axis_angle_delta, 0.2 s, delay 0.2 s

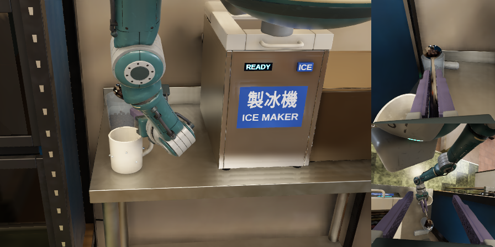R 256 68 528, -34 40 -85, 0 91 42, 80. L 397 225 114, 92 34 -18, 35 -94 0, 11. Camera -544 209 560, 89 -10 -45, -10 -100 2

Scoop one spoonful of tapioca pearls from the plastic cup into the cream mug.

right position: 0.0 0.0 0.6
left position: 0.0 0.0 0.1; rotation: 0.12 0.14 0.98 0.1; gripper: 0.0
